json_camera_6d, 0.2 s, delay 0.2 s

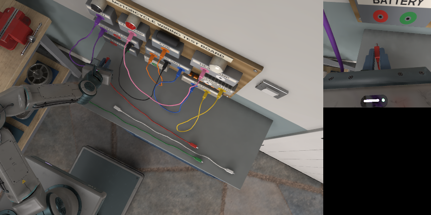R -229 -189 1299, 21 -60 77, 96 27 -5, 11. Base. Camera 1335, 0 -16 -99
{"arm": {"position": [-0.229, -0.189, 1.299], "rotation": [0.181, -0.751, -0.635, 0.960, 0.275, -0.052], "gripper": 0.011}, "base": [0.000, 0.000, 0.000]}

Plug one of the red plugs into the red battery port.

{"arm": {"position": [-0.216, -0.220, 1.269], "rotation": [0.309, -0.702, -0.641, 0.883, 0.462, -0.080], "gripper": 0.000}, "base": [0.000, 0.000, 0.000]}
